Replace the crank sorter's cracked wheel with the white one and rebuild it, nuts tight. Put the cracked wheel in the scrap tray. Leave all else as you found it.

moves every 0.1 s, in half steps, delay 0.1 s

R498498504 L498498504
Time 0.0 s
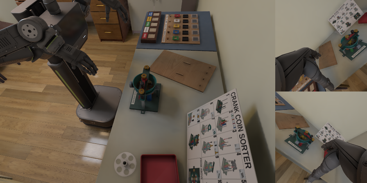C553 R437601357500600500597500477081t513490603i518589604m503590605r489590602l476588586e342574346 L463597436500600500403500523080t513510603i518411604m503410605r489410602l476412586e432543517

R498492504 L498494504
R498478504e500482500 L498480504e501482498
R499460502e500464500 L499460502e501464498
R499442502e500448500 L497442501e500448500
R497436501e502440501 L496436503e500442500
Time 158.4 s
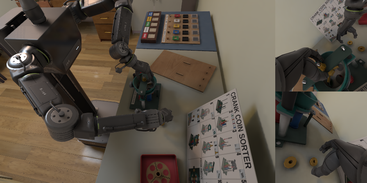C553 R514673331500600501571499570057t512504604i519574605m505574605r491533555l482533550e430604300 L495646376505600500402505519030t512484604i521440605m506440605r492464547l482465543e472574451

Lt500491499i499505499m500504499
Lt499500500i500501500m500501500
Lt500501500i500499500m500499500
L498496504t500501500i500498500m500498500
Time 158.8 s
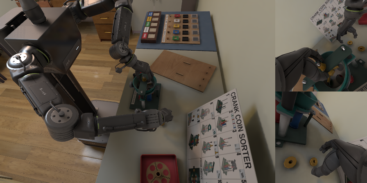C553 R514673331500600501571500570057t512504604i519574605m505574605r491533555l482533550e430604300 L495646376505600500402505519033t512485605i521439606m506439606r492464547l482465543e472574451

L498486504t500502500i500498500m500498500e496488498
L499476506t500502500i500497500m500497500
L500464518500502500500t500507500i500492500m500491500r500500502l500501503
L505458537499504502500t500510500i500488500m500488500r500501503
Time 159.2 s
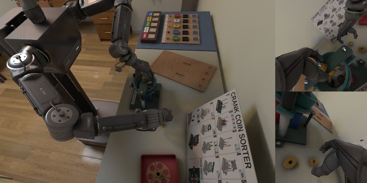C553 R514673331500600501571499570057t512504604i519574605m505574605r491533555l482533550e430604300 L495643377505600500402505519041t512489605i521435606m506435606r492464548l482465543e471572452

L511468571501508503500t500507500i499491500r500502506l501502505
R498498504 L516482602500512504500l500501503e495486610
L518498617500514504500r500500503l500500502e491494619
L516506611500514504500r500500502l500500501
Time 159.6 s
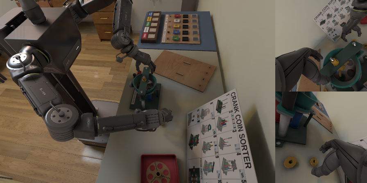C553 R514673332500600501571499570057t512504604i519574605m505574605r491533555l482533550e430604300 L497640389504600500403504524057t512495605i520426606m506425606r492466553l482467548e471569467

L512524587r500500502l501500501
L509542566501508503500
L508572554501506503500l500500501
L507598556501508503500l500500501e506558540
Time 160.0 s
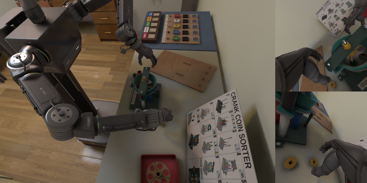C553 R514673332500600501571499570057t512504604i519574605m505574605r491533555l482533550e430604300 L499645402502600500404502530057t512496605i520426606m506425606r492466555l482467549e470572479

L509618562501508503500e506568540
L510624564e504572539
L508614559499506502500e500574538
L506594549499506502500e496576536
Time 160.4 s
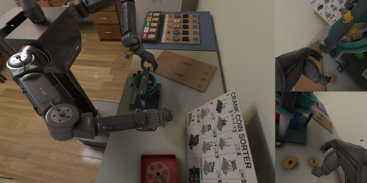C553 R514673332500600501571500570057t512504604i519574605m505574605r491533555l482533550e430604300 L501664411501600500406501533057t512496605i520426606m506425606r492466555l482467550e470583485

L504566535e495560531
L501542522
hold
hold
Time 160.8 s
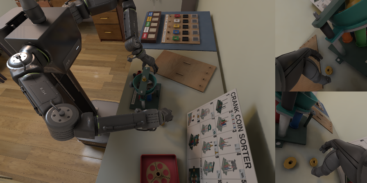C553 R514673332500600501571500570057t512504604i519574605m505574605r491533555l482533550e430604300 L502672415500600500406500535057t512496605i520426606m506425606r492466555l482467550e469591489

hold
hold
R496510500498498499500t500504500i500497500m500497500 L497512501t500498500i500502500m499503500
R495522497t500510500i500491500m500492500 L496524503t500493500i500507500m499508500
R495534497t500513500i501488500m500488500 L497536501t500489500i500511500m500512500
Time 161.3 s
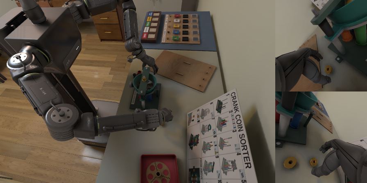C553 R514674332500600500571500570053t512506604i519572605m505573605r491533555l482533550e430605301 L502674415500600500406500535055t512495605i520427606m505427606r492466555l482467550e470592489

R495540497t500512500i500488500m500488500 L497542501t500489500i500511500m500513500
R496536498t500510500i500489500m500488500 L497536501t500490500i500512500m500513500
R497526501t500508500i500495500m500495500e512512512 L497526501t500490500i500506500m500507500
Rt500502500i500496500m500495500e511504510 Lt500496500i500506500m500504500
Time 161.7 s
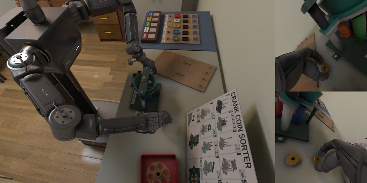C553 R514680331500600500571500571024t512521604i520557605m505558606r491533555l482533550e431608302 L502680415500600500406500535027t512482605i520442606m505443606r492466555l482467550e470596488

R497504501i500499499m500498499 Lm500502499
Rt501506498i499496499m500495498r500500499l501500499 Lt501496499i500504499m500504498
Rt502513496i499494498m500494497r500500497l501500498 Lt501490497i499504498m500506497r500500498l500500499
Rt502514496 Lt501486496i499506498m500506498l501500498
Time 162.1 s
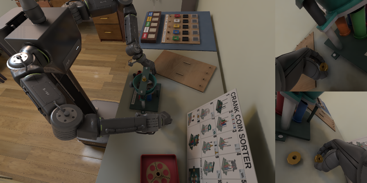C553 R514681331500600500571500571022t513521604i520556605m505556605r491533554l482533549e431608302 L502681415500600500406500535022t512480605i520445606m505446605r492466555l482467550e470597488

Ri499493498m500493498l501500498 Lr500500497
Rt501513497r500500498l501500498 Li499507498m499507498l501500498
Rr500500498 Lt501487497r500500498l500500498
Ri499493499r500500498l500500498 Lr500500498l500500498
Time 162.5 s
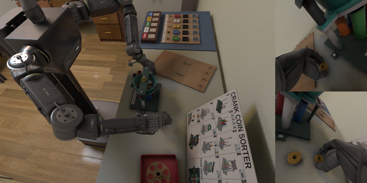C553 R514681331500600500571500571021t513522604i520555605m505555605r492533552l483533546e431608302 L502681415500600500406500535020t513478604i520444605m505446605r492466552l483467547e470597488

Lr500500498l500500498
Rt500514496r500500498l500500498 Lt501486496r500500498
R497496501 L497496501t501485496i499508498r500500498l500500498
R497484501 L497482501r500499498l500499498
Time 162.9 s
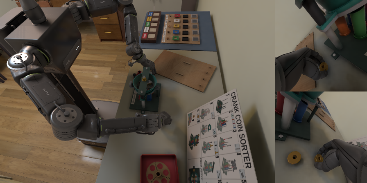C553 R513681331500600500571500571021t513522604i520555605m505555605r492533549l482533544e431608302 L502681415500600500406500535020t513478604i520445605m505446605r492466550l482467545e470597488

R496466503 L498466499
R493448506499498502500r500501499l500501499e499486493 L499448497501498498500e499464502
R490440511e496466489 L498438495501496498500e503458499
R487442514500490500500 L495434491500488500500r499499499l500499500e502460492
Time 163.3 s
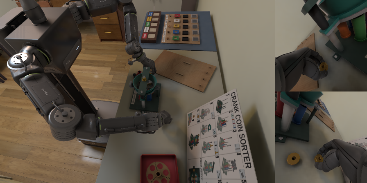C553 R513676331500600500570500571021t512522604i520555605m505555605r492534548l482534543e430605300 L502676415500600500406500535020t512478604i520445605m505446605r492465548l482466543e470593489

R484448515500482500500 L494432489500480500500e503462484
R478440523500470500500 L494412480500468500500e506452474
R470426532500460500500t502513497r500501499l500501500 L493390472500460500500e506440463
R461412541500454500500 L491372467500454500500e505430456
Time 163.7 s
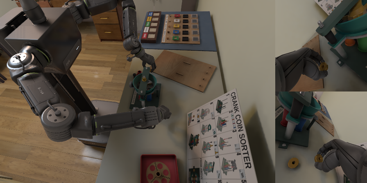C553 R511667334500600500563501578021t512522604i520555605m505555605r492534548l482534543e429600299 L501664413501600500403501524020t512478604i520445605m505446605r491465547l482465543e470585486

R455402545500450500500 L489370466500454500500e500410443
R453398549500448500500 L491390472500460500500e495406440
R455400550500448500500r499501500 L493416477500466500500e490412440
R463412542502454501500 L495440478500470500500e489426439
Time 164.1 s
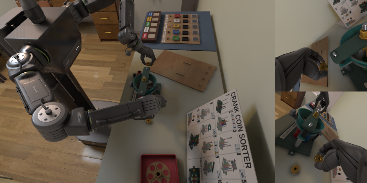C553 R504653341500600499540500591021t513522604i520555605m505555605r492535547l482535543e428594297 L500646408500600500400500500020t512478604i520445605m505446605r491465547l482465543e470572478

R469428534499462502500 L495456478500470500500e488436437
R473446529501470503500 L494466475500468500500e488444431
R475456526499474502500 L494474475500466500500e486450425
R475466526500476500500 L493478472500460500500e485456418
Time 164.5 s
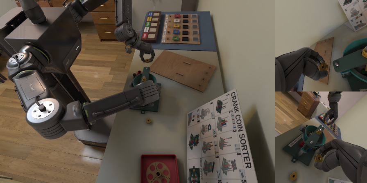C553 R500642346500600499521501598021t513522604i520555605m505555605r491536547l482535543e428590298 L500639404500600500401500484020t512478604i520445605m505446605r491465547l482465543e468562468

R475472526500476500500 L492482470500456500500e483462413
R473478529500472500500 L492486470501452498500e481468407
R471482533500466500500 L492490470501454498500e480474411
R468486536500460500500 L494498475501462498500e482482425
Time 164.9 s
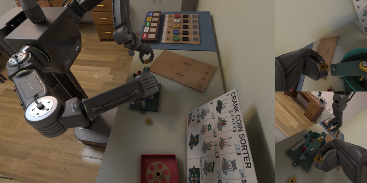C553 R496638350500600499507501600021t513522604i520555605m505555605r491536547l482535543e429589299 L499636399500600500408500461020t512478604i520445605m505446605r491465547l482465543e465556455

R468488536500458500500 L496506480500474500500e486490440
R472496531501466503500 L496512489e491496458
R477504525499476502500 L498516495e494498471
R485512517 L498512499500498500500
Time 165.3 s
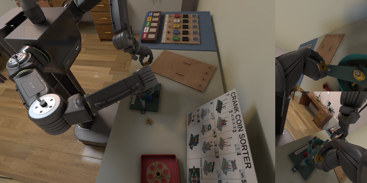C553 R492636355500600500486500599021t513522604i520555605m505555605r491536547l482535543e431589301 L498637396500600500414500448020t512478604i520445605m505446605r491465547l482465543e463554447

R490516511500494500500
Lt500485496m501506498r500499499
R496506503 L496500503
hold
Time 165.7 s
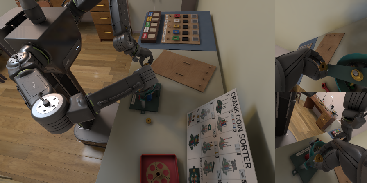C553 R490639356500600500483500598021t513522604i520555605m505555605r491536547l482535543e432590301 L498639395500600500415500448020t512478604i520445605m505446605r491464547l482465543e462554446

hold
hold
R498508504 L498508504
R500516504499500502500 L497516505497500501500
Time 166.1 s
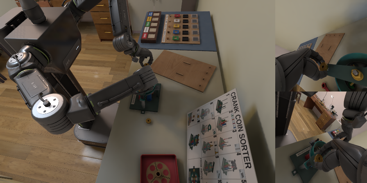C553 R490639356500600500483500598021t513522604i520555605m505555605r491536547l482535543e432590301 L498639396500600500415500448020t511478604i520445605m506446606r491464547l482465543e462554446

R500522504 L497522505
R500520504499504502500 L497520505497502501500
R500514504500524500500 L498514504500520500500
R498506504500550500500t501514496i499493498m500494498 L496506503500542500500t502486496
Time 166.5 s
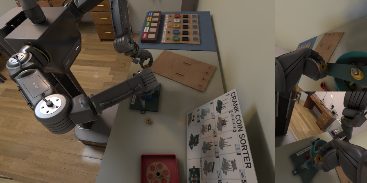C553 R491642356499600499485500599021t513521604i520555605m505555605r491536547l482535543e432592301 L498642396500600499414500449020t511478604i520445605m506446605r491464547l482465543e463556446

R496502503498582499500e454484461 L496502503500570500500e518516566
R499502502498608499500 L496502503500592500500e525530598
R499502502500624500500 L498502504498606499500
R497500501503630499500 L497500501498610499500
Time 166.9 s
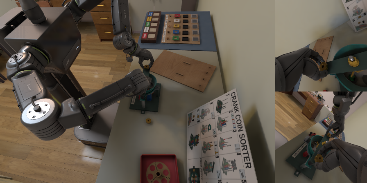C553 R491642356498600498534503594021t512521604i520554605m506555605r491536547l482535543e424588295 L498642396500600500401500489020t513478604i520444605m506446605r491464547l482465543e466558458

R496500503504618497500 L497502501498600499500
R496500503504598497500e480454495 L497502501500584500500e508532581
R496500503504566497500 L496500503500556500500
L496500503
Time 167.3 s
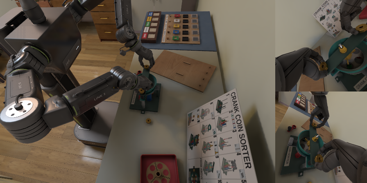C553 R491642356499600500579501561021t511522604i520554605m506555605r491536547l482535543e419581293 L498642396500600500407500536020t513478604i520444605m506446605r491464547l482465543e467562471

hold
hold
hold
hold
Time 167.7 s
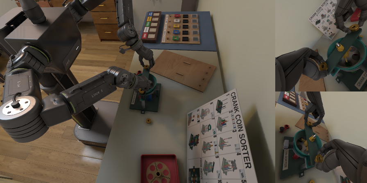C553 R491642356499600501583500555022t511521604i520555605m506556605r491536547l482535543e419580293 L498642396500600500409500541021t513478604i520444605m505445606r491464547l482465543e467563473

Rt503511498i499496499m500496499 Lt501490497i499507498m499506498
R496498503t501504500i500499500m500499500 Lt500497499i500502499m500502499
Rt500499500i500501500m500501500 Lt500501500i500499500m500499500
Rt500499500i500501500m500501500 L496498503t500501500i500499500
Rt500498500i500502500m500502500 Lt500502500i500499500m500498500
R499500502t500498500i500502500m500502500 L497498501t500503500i500498500m500498500
R505500504t501495500i500507500m500506500r500500501l500500501 L504500497t500506500i500495500m500493500r500501501l500501501
R511500510498500499500t501490500i500512500m500511500r500499504l500500502 L514500493t500511501i500489500m500488500l500500502
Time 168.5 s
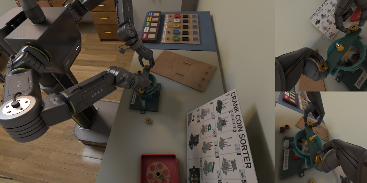C553 R491642357499600501583500556029t511518604i520559605m506560605r491536548l482535543e419580293 L498642396500600500409500541029t512482604i520440605m506441606r491464547l482465543e467563473

R515500529t501486500i500516500m500515500r500499503l500498504 L534502498t500515501i500486500m500485500r500502505l500501503
R519502549r500499505l500499502 L552500507498500499500t500511500r500501503
R529500556t501494500l501498503 L561500502r500501506l501502504
R539500549r500499504l501499503 L559500492
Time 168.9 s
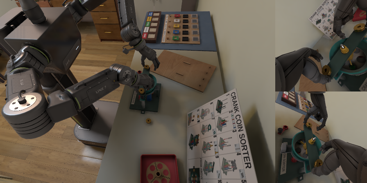C553 R494643362499600500583501556059t512503604i520574605m506574605r491534553l481533547e425580297 L505643396500600500409500541060t512498604i520426605m506426606r492466552l482466547e468565472

R548498525r500500502 L544500472
R550500501501500498500t499505500e528502524 L527498457t502495501r500500502l500500502e509508453
R537502473t497505500r500500501l500500501 L498500453t504495501r500500501e504498453
R519500456t495504500 L474498457t506496501e502494463
